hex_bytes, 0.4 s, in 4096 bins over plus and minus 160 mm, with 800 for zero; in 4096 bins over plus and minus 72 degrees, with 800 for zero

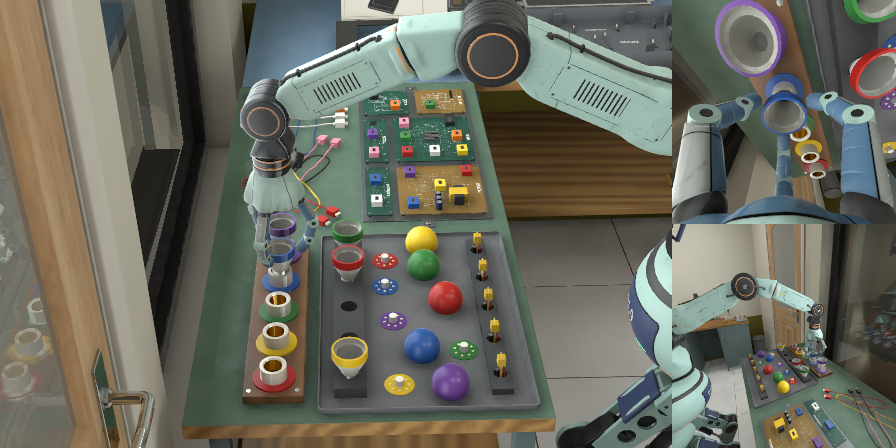R -124 971 1376, 0 100 1, 62 1 -79, 57, tips 0 -37 147, 32 18 147, -32 18 147. Base. Camera 1061, -2 56 83, 100 3 0

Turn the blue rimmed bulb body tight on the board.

800800800800800812AD78008418017BC7CF7FD83A7E8800800800800
